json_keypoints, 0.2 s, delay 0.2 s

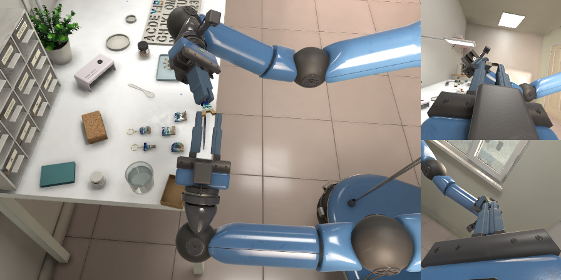R 682 -126 288, -8 100 2, 74 5 68, 4. L 678 -82 275, -20 -81 55, -98 21 -4, 24. Camera 730 325 798, -8 -57 -82, -99 13 1
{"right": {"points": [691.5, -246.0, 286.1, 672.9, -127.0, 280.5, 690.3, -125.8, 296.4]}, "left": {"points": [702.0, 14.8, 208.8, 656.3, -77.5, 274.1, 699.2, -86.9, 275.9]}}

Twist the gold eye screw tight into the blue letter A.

{"right": {"points": [691.5, -246.0, 285.3, 670.7, -127.2, 280.8, 693.1, -125.7, 295.2]}, "left": {"points": [701.8, 14.8, 208.8, 667.6, -80.1, 274.6, 687.5, -84.5, 275.4]}}
